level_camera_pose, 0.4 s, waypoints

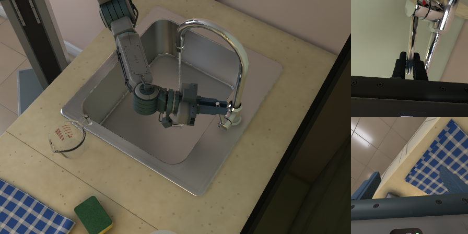R -652 970 370, 0 100 0, 98 0 21, 110. L 127 978 594, 99 10 -7, 6 11 99, 12. Camera 2055, 0 87 50, 100 0 0
R337743342500600500598500521110 L532745399599510493506511599012

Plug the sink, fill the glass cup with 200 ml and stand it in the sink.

L531745399599508492507515599000
